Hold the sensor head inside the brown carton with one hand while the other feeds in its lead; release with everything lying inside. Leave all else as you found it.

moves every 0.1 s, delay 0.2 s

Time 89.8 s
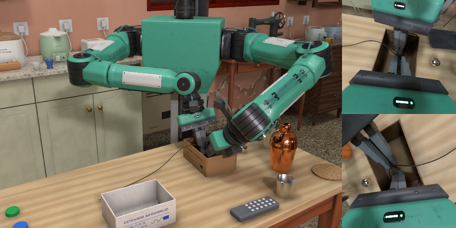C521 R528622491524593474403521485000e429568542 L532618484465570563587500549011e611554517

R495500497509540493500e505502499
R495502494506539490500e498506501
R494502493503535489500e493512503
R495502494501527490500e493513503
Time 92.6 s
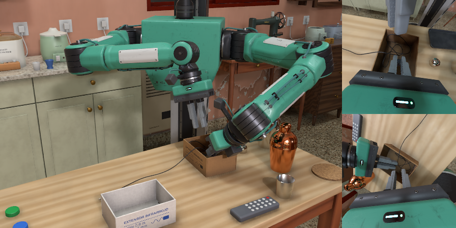C521 R521596490520595476410528534016e426555542 L533618484465570563587500549011e611554517

R460492504503476511500
R472495503503482507500
R486497503502490504500
R495499502
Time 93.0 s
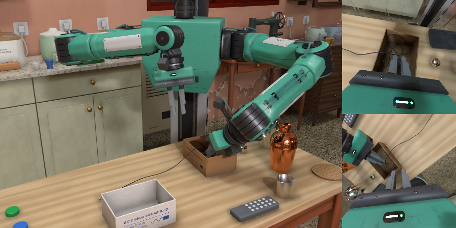C521 R507591492513598484401514502016e419551545 L532618484465570563587500549011e611554517

hold
hold
R493503492501507500512 L499499500
R486507482503515500500 L500499499
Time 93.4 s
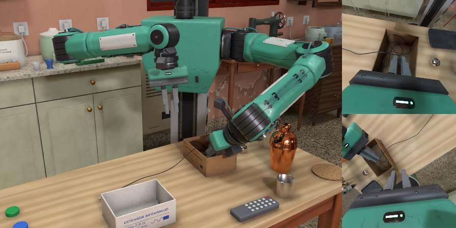C521 R503590492511599487401510494016e418550545 L533618484465570563587500549011e611554517

R479511472505523499500 L500499498
R474514464506528500500 L500499497
R470516460506531501500 L500499498
R469517459506533502500 L501499498
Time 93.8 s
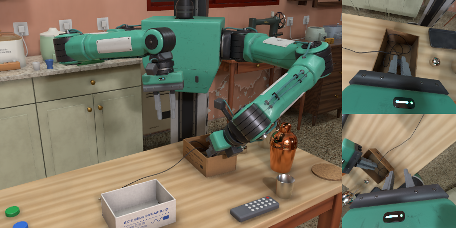C521 R498593485509599489402511514028e419551545 L533618483465570563587500549011e611555517

R470518459505533502500 L501499498
R471520460505531502500
R477524469503525502500 L500499500
R484527480501517502500
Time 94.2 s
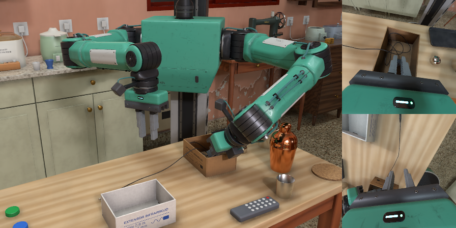C521 R486601467504600496418505558028e426554542 L533618482465570563587500549011e610555517

R491528490500509502500
R496529496
R499528499
R499528501
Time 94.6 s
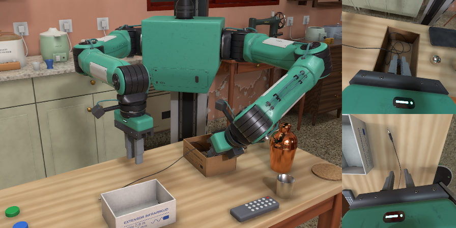C521 R478612457500600500437500577028e435559540 L533618481465570563587500549011e610555517

R499524501
R499520502
R500510502
R500503502
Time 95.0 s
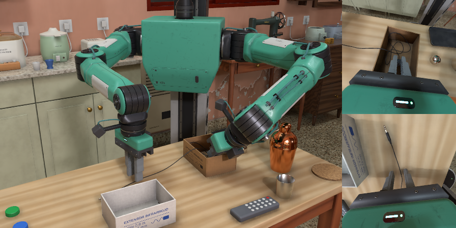C521 R478625456500600500437500578028e436566540 L533618481465570563587500549011e610555517

hold
hold
hold
R499500502500501499472
R498500503
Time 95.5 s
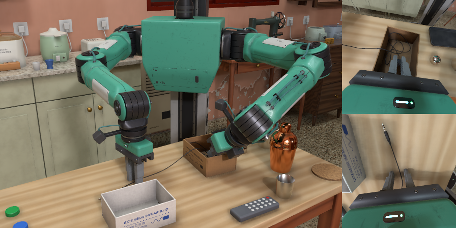C521 R478627456500600500437500578028e436566540 L533618481465570563587500549011e610555517

R498501503500500500500
hold
hold
R500498502
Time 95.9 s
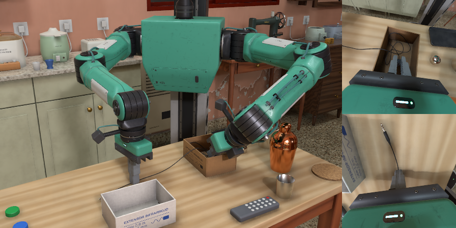C521 R478627457500600500437500578000e435566540 L533618481465570563587500549011e610555517

R500488501500499500500
R500475501500498500500
R501460502500497500500
R501455502500496500500
R500469502
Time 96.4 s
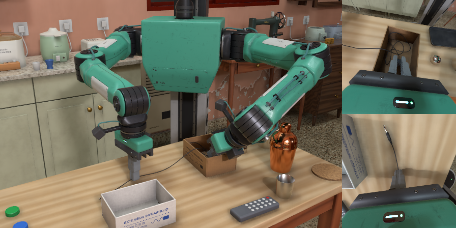C521 R478621457500600500436500577000e435561540 L533618481465570563587500549011e610555517

hold
hold
R500499501
hold
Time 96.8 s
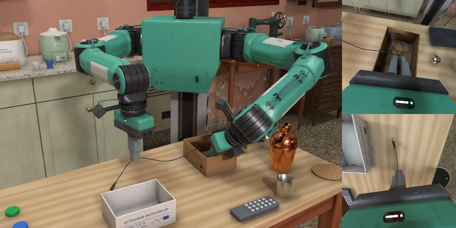C521 R478610457500600500433500575000e436558540 L533618481465570563587500549011e610555517

hold
R499499502
R499498502
R503490504499498500500
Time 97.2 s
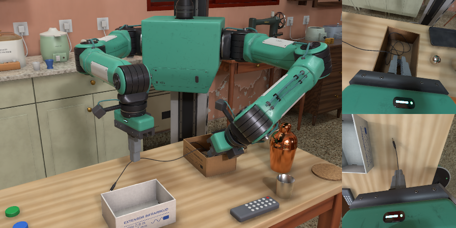C521 R479610457500600500434500575000e436557540 L533618481465570563587500549011e610555517

R509481508499496500500
R521477517499493499500
R532478525499490499500
R539479529498488499500
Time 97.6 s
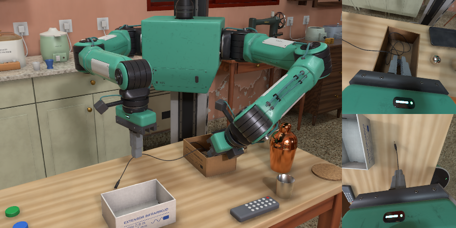C521 R481607458500600499431501573000e435555540 L533618481465570563587500549011e610555517

R542479530498488498500
R542480531498487498500
R541479531498487498500
R541479531498488499500
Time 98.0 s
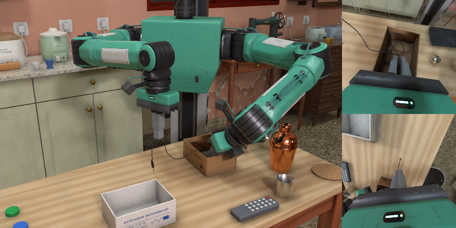C521 R496598469502600497421504561000e434552541 L533618481465570563587500549011e610555517

R541480531498488499500
R540481530498488499500
R535482527498490499500
R527485521498492499500
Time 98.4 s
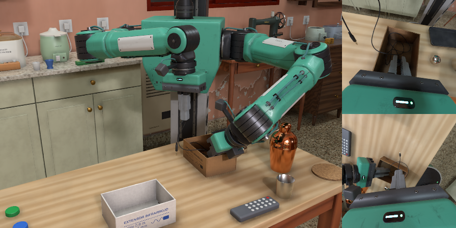C521 R514589481505600494411507545000e438547540 L533618481465570563587500549011e610555517

R519489515499494499500
R509494508
hold
hold
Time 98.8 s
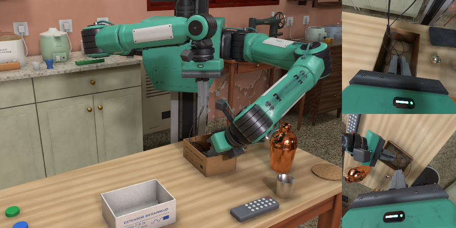C521 R527583490507599492406509533000e444544540 L533618481465570563587500549011e610555517

hold
hold
hold
hold
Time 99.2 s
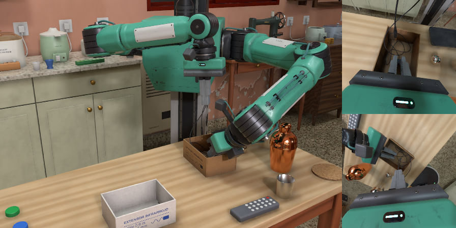C521 R527583490507599492406509533000e444544540 L533618481465570563587500549011e610555517

hold
hold
R500499502
hold
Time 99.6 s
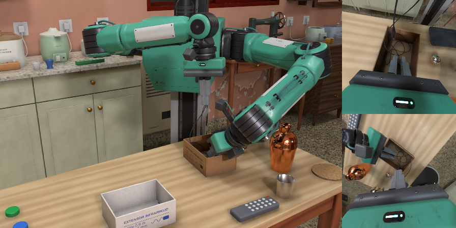C521 R527583490507599492406509533000e444544540 L533618481465570563587500549011e610555517

hold
R499499501
hold
R499499501499500500500
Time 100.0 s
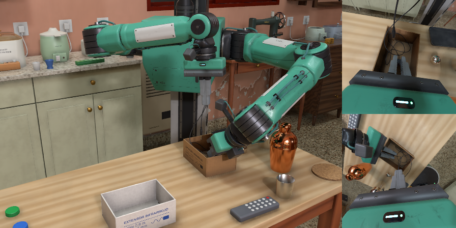C521 R528583491507599492406509533000e444544540 L533618481465570563587500549011e610555517

hold
hold
R505506496497501497500
R511514491494503494500
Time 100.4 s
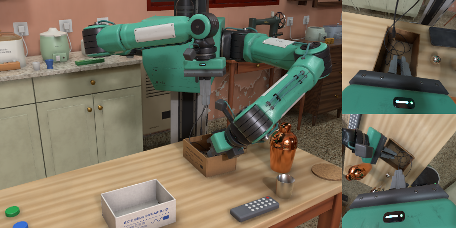C521 R528583490507599492406509533000e444544540 L533618481465570563587500549011e610555517

R516521487492505492500
R517524487491506491500
R511529495495506494500
R501531505501507499500
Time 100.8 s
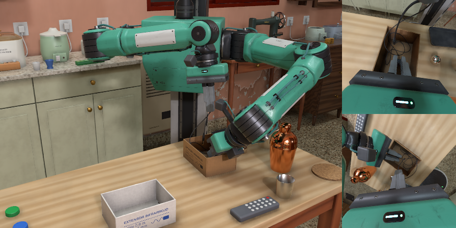C521 R533590486514597483409520536000e444550539 L533618481465570563587500549011e610555517

R492530515506507504500
R486527521509507506500
R485527520508508505500
R487528514505508503500
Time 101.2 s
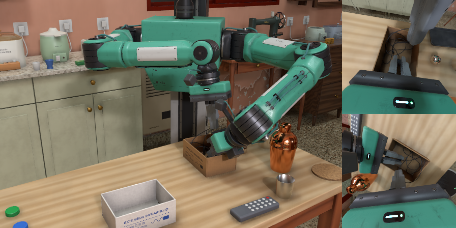C521 R533602488514598483413520545000e443555539 L533618481465570563587500549011e610555517

R492527506498496500500
R499523499491481497500
R504519496486471496500
R506514495483466497500
